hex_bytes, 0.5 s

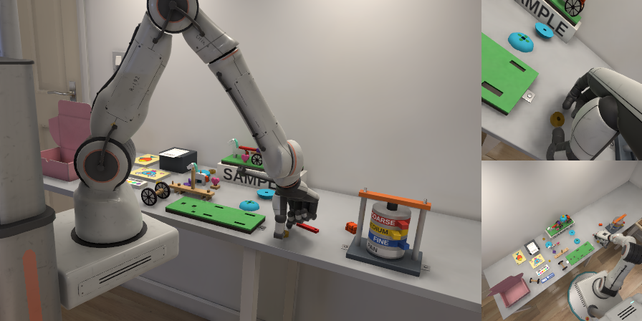R 154 520 1048, 1 100 0, 44 0 90, 26, tips 24 33 154, 23 99 157, 9 62 105, -14 57 94, -30 56 85. Base. Camera 532, 1 28 96, 100 -5 0

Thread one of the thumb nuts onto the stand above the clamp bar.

8248018B880981D800F1F80C86D8018137737FD800800800800800800800800800800800800
